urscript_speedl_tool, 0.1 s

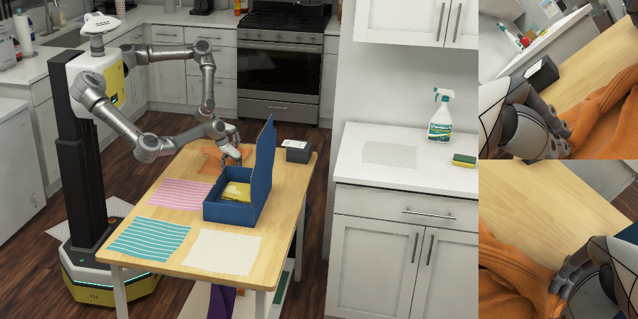R -44 1227 2315, -20 98 5, 95 20 -25, 31, tips 13 18 135, 24 64 133, 6 66 133, -11 66 132. L -30 1209 2533, 27 96 -7, -93 28 24, 0, tips 17 -40 135, 26 -54 136, 8 -55 137, -11 -51 131. Base. Camera 1245, 0 45 89, 100 0 0

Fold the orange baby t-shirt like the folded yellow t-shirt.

speedl(in_tool([0.000, 0.004, 0.002, 0.00, 0.00, 0.00]), a=5) # right
rq_move(101) # right
set_thumb([-0.012, -0.092, -0.022]) # right
set_index([0.000, 0.000, 0.000]) # right
set_middle([0.000, 0.000, 0.000]) # right
set_ring([0.000, 0.000, 0.000]) # right
speedl(in_tool([0.000, -0.003, 0.004, 0.00, 0.00, 0.00]), a=5) # left
rq_move(255) # left
set_thumb([0.000, 0.000, 0.000]) # left
set_index([0.000, 0.000, 0.000]) # left
set_middle([0.000, 0.000, 0.000]) # left
set_ring([0.000, 0.000, 0.000]) # left
set_base([0.000, 0.000, 0.00])
